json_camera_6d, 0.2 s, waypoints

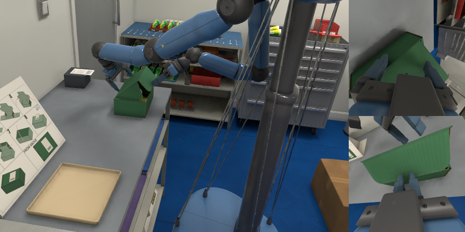R -93 -163 1549, -82 53 22, 8 -27 96, 17. L -254 -174 1593, 34 53 78, 60 -76 25, 94. Base. Camera 744, 7 -88 -48
{"right": {"position": [-0.093, -0.163, 1.549], "rotation": [-0.572, -0.799, -0.183, 0.076, -0.274, 0.959], "gripper": 0.017}, "left": {"position": [-0.254, -0.174, 1.593], "rotation": [-0.724, -0.383, 0.574, 0.601, -0.758, 0.254], "gripper": 0.094}, "base": [0.000, 0.000, 0.000]}

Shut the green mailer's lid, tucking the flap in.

{"right": {"position": [-0.105, -0.152, 1.555], "rotation": [-0.627, -0.759, -0.173, 0.074, -0.280, 0.957], "gripper": 0.016}, "left": {"position": [-0.252, -0.173, 1.594], "rotation": [-0.728, -0.377, 0.573, 0.595, -0.762, 0.255], "gripper": 0.094}, "base": [0.000, -0.001, 0.001]}
